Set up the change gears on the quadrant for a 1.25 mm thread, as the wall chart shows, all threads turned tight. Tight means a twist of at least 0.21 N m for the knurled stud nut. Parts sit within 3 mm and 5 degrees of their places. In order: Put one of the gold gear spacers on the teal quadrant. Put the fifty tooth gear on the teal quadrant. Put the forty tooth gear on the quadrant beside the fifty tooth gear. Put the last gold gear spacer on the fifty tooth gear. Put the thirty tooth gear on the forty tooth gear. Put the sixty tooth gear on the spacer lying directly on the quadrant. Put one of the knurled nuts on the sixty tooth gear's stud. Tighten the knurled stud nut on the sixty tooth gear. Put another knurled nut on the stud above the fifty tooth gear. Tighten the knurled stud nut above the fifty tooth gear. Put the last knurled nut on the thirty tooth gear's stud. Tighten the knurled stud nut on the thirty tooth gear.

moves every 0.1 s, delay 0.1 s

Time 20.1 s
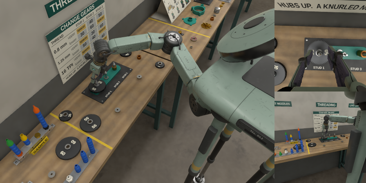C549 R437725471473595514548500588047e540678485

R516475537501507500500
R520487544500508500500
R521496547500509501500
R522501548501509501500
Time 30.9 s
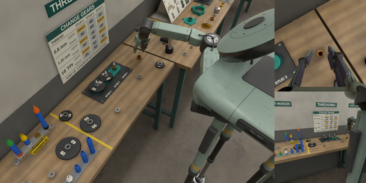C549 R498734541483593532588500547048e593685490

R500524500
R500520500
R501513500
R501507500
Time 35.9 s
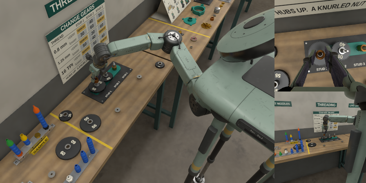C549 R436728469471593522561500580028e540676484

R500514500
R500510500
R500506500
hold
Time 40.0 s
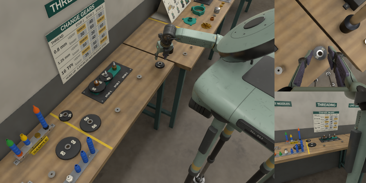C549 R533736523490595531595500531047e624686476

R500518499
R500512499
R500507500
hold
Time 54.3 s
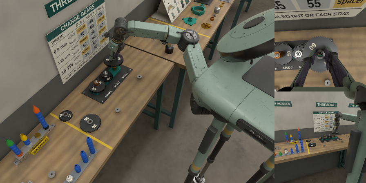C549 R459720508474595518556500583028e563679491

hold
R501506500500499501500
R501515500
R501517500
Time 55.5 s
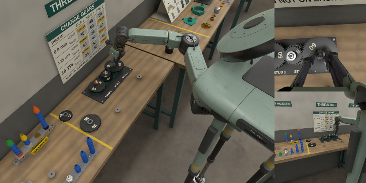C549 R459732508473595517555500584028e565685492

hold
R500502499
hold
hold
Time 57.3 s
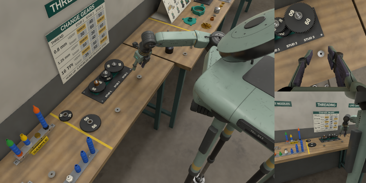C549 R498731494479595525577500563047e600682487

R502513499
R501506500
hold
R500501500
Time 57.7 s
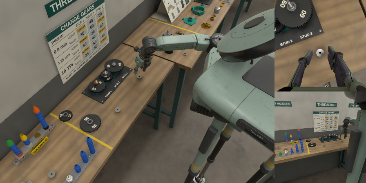C549 R499735494480595524578500563047e601683487

hold
hold
R500510500
R499520499
R499523499
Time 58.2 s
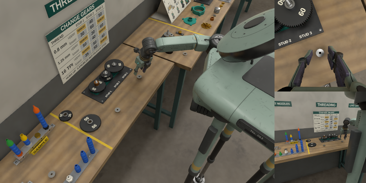C549 R499739494480595524578500563047e601685488

R499520499
R500514500
R500508500
R500503500
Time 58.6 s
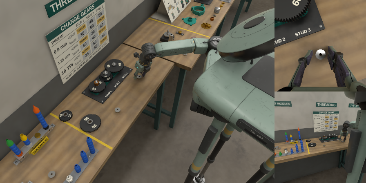C549 R499746493480595524578500563047e601688488

R500501500
R500500500500500500470
hold
R500500500
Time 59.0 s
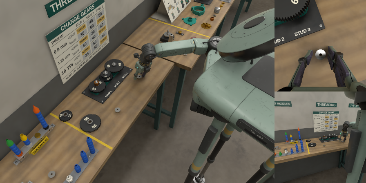C549 R499746493480595524578500563046e601689488

hold
hold
hold
hold
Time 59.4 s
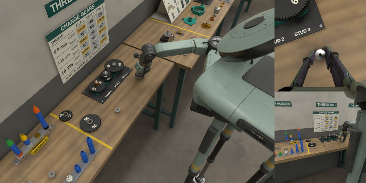C549 R499746493480595524578500563031e601689488

hold
hold
hold
R496487502
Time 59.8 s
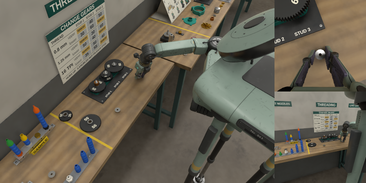C549 R499746493480595524578500563030e601689488

R491473504
R482462507500499500500
R474459511500498500500
R467459513500498500500
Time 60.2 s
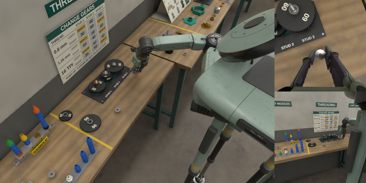C549 R493734496480595524577500564030e597684489

R465463514501498500500
R462466514501498500500
R458469515501498501500
R455480517501498501500
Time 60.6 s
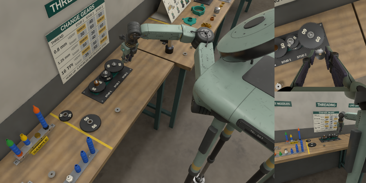C549 R474716502479595523575500567030e576674490

R455493517501498500500
R466510513
R480522508501499501500
R492520504
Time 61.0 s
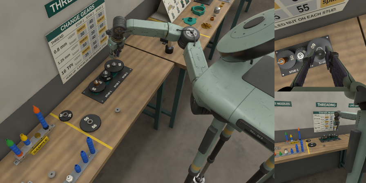C549 R459719508479595523573500568030e561675489

R499512501
R501506500
hold
hold
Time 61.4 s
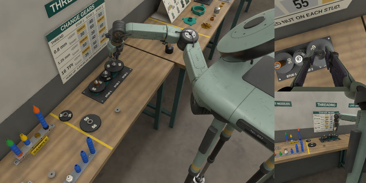C549 R459722508478595523573500568030e562677490

hold
R500506500
R501511500
R501511500
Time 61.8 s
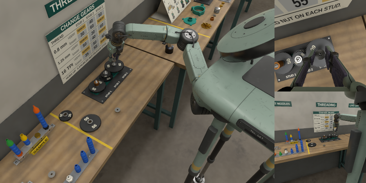C549 R459724508478595523573500568030e562678490

R500509500
R500508500
R500506500
R500503500
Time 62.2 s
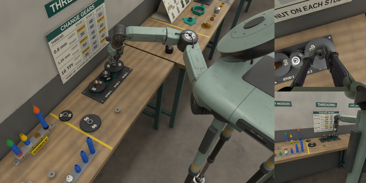C549 R459728508478595523573500568030e562680491

R500502500
hold
hold
R500501500499500500511
R500501500499500499500
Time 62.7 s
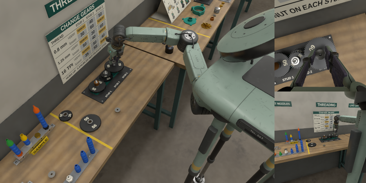C549 R459728508478595523573500568031e562680491

R500501500498500498500
R500500500496500496500
R500501500492500493500
R500502500489500490500
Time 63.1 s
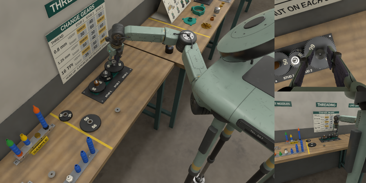C549 R459729508485597516573500568041e558680490

R500503500487500488500
R500502499488496488500
R500501499493477492497
R500500500498457497500
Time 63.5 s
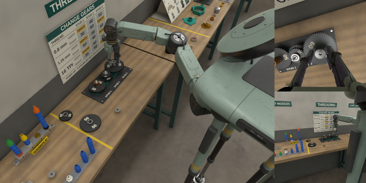C549 R459730508500600500562500578040e546681488

R500500500500448500500
R500500500501446500500
R500500500501446500500
R500500500500445500500e500507501
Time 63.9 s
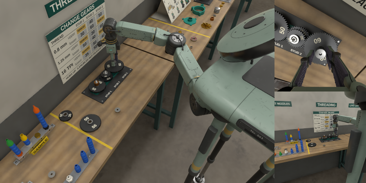C549 R459730508500600500486500599038e546682488

R500500500500446500500
R500500500500446500500
R500500500500446500500
R500500500500446500500
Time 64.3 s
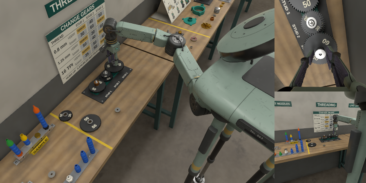C549 R459730508500600500425500566038e546684488

R500500500500445499500
R500500500500445499500
R500500500500445500500
R500500500500445500500
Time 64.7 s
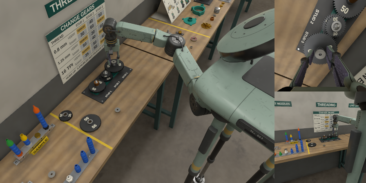C549 R459730508500600500402500479038e546685488

R500500500500445500500
R500500500500450500481
R500500500500470500500
R500500500500492500500
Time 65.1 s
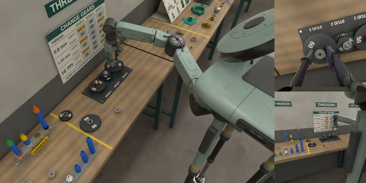C549 R459730508500600500437500423034e546685488

R500500500500510500500
R500500500500522500500
R500500500500537500500
R500500500500549500500
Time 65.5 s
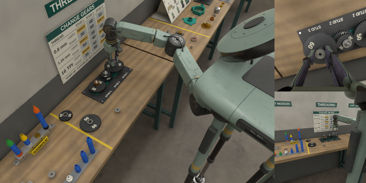C549 R459730508500600500416500446030e546685488

R500500500500554500500e499501500
R500500500500556500500
R500500500500555500500
R500500500500554500500
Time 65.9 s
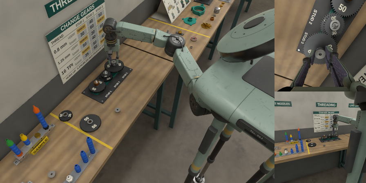C549 R459730508500600500401500515030e546685488

R500500500500555500500
R500500500500556500500
R500500500500556500500
R501500500500555500500
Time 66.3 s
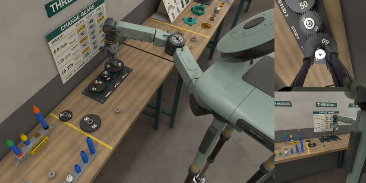C549 R459730508500600500445500583029e546684488

R501500500500555500500
R501500500500554500500
R501500499500554500500
R501500499500554500500
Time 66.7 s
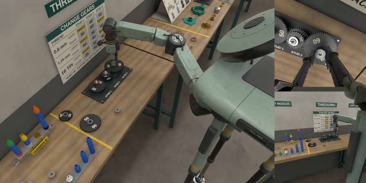C549 R459730508500600500524500597029e546682488

R501500499500556500500e502499500
R501500499500555500500
R501500499500555500500
R500500499500556500500
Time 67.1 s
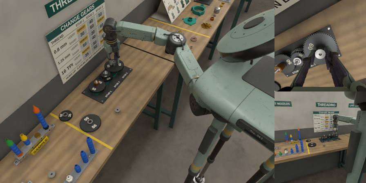C549 R459730508500600500592500538029e547681487

R500500499500555500500
R500500499500555500500
R500500499500556500500
R500500499500555500500
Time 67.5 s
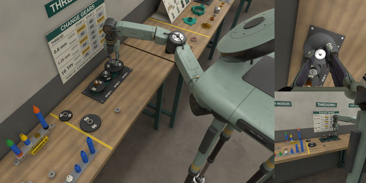C549 R459730508500600500595500467029e547679487

R500500499500556500500e500500500
R500500499500552500500
R500500499500532500500
hold
